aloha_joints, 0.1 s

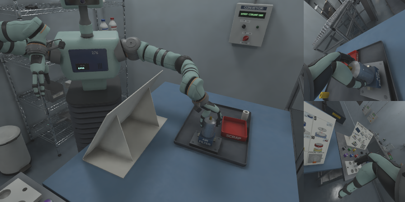R joints 111 66 -71 119 -133 104 -134, 473 -119 1133, 0 0 -100, 100 0 0, 81, tips 13 -10 103, 18 89 104, 3 89 105. L joints 63 68 -44 76 95 -134 152, 556 498 961, 0 0 -100, 0 -100 0, 51, tips 15 -7 105, 21 -71 105, 6 -71 105. Torso joints 230. Base. Camera 1164 127 1454, -85 17 -50, 19 98 2
[1.097, 1.182, -0.774, 1.335, 1.656, -2.343, 2.660, 0.63, 0.015, -0.007, 0.105, 0.021, -0.071, 0.105, 0.006, -0.071, 0.105, 1.930, 1.155, -1.236, 2.085, -2.320, 1.820, -2.332, 1.00, 0.013, -0.010, 0.103, 0.018, 0.089, 0.104, 0.003, 0.089, 0.105, 0.230, 0.000, 0.000, 0.000]

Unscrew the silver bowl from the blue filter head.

[0.951, 1.279, -0.660, 1.504, 1.457, -2.012, 2.169, 0.73, 0.013, -0.003, 0.105, 0.020, -0.076, 0.105, 0.005, -0.075, 0.105, 1.930, 1.155, -1.236, 2.086, -2.320, 1.820, -2.332, 1.00, 0.013, -0.010, 0.103, 0.018, 0.089, 0.104, 0.003, 0.089, 0.105, 0.230, 0.000, 0.000, 0.000]
